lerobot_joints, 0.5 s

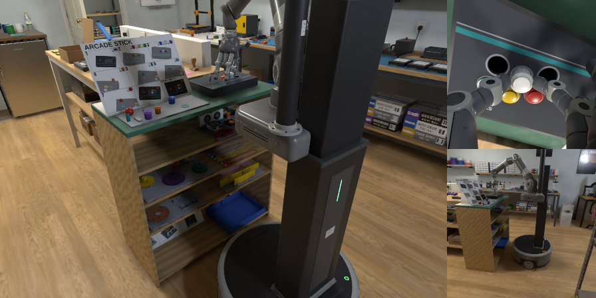R joints 30 36 18 86 -31 71 -143, 643 -184 956, 0 0 -100, -41 91 0, 28, tips 0 -27 176, 30 95 176, 0 25 178, -30 95 177. Torso joints 718. Base. Camera -544 697 1335, 72 -50 -49, -58 -82 -2
{"j1.pos": 29.7, "j2.pos": 35.9, "j3.pos": 17.6, "j4.pos": 85.8, "j5.pos": -31.4, "j6.pos": 70.7, "j7.pos": -143.3, "grip.pos": 19, "thumb_x.pos": 0.0, "thumb_y.pos": -26.6, "thumb_z.pos": 175.7, "index_x.pos": 30.3, "index_y.pos": 94.7, "index_z.pos": 176.2, "middle_x.pos": 0.0, "middle_y.pos": 24.9, "middle_z.pos": 177.8, "ring_x.pos": -30.3, "ring_y.pos": 94.7, "ring_z.pos": 176.6, "t1.pos": 718.0, "forward.pos": 0.0, "left.pos": 0.0, "turn_left.pos": 0.0}

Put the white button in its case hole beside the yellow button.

{"j1.pos": 29.7, "j2.pos": 36.1, "j3.pos": 17.6, "j4.pos": 86.3, "j5.pos": -31.2, "j6.pos": 69.8, "j7.pos": -142.9, "grip.pos": 20, "thumb_x.pos": 0.0, "thumb_y.pos": -28.7, "thumb_z.pos": 175.5, "index_x.pos": 30.3, "index_y.pos": 95.2, "index_z.pos": 176.4, "middle_x.pos": 0.0, "middle_y.pos": 26.3, "middle_z.pos": 177.7, "ring_x.pos": -30.3, "ring_y.pos": 94.6, "ring_z.pos": 176.7, "t1.pos": 718.0, "forward.pos": 0.1, "left.pos": 0.0, "turn_left.pos": 0.0}
